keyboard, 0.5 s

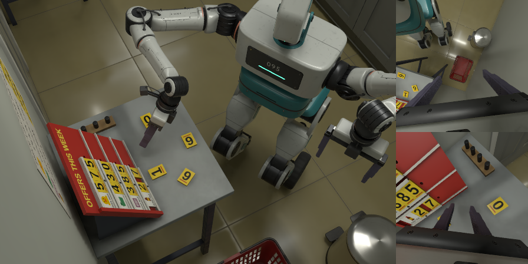R -148 1397 765, -41 88 -22, 21 33 92, 48. L 426 1153 554, 0 100 0, 83 0 -56, 128. Camera 1464, 2 87 49, 100 -2 0

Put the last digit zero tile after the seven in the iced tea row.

R> a2 f8 w75 i1 e30 l20
